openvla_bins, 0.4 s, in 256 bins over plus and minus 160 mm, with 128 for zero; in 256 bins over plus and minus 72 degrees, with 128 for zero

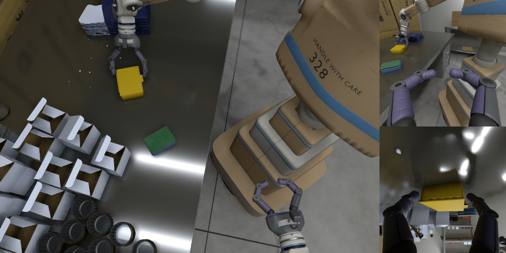R -232 -206 1054, -6 87 49, 100 8 -1, 100, tips 0 -58 146, 0 59 147. L 227 146 764, -13 -82 56, 99 -14 2, 25, tips 0 21 130, 0 -21 131. Camera 932, 2 -37 -93

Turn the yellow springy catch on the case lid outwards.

128 129 131 128 128 128 175 128 132 129 128 119 128 128 128 128 128 128 128 50 128 128 128 128 128 128
